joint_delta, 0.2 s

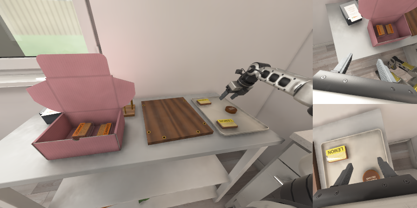R joints 99 83 -96 56 -83 69 -12, 439 -681 919, 42 -8 -90, -27 -96 -4, 70. L joints 83 65 -37 91 -82 108 -15, 453 354 1112, 36 -35 -87, -70 -72 0, 70. Torso joints 332. Base. Head -26 32. Camera 121 -40 1227, 76 -37 -53, -44 -90 0

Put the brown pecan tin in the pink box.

R504640495691459411558501 L508499495497501502500500 T498 B500500500
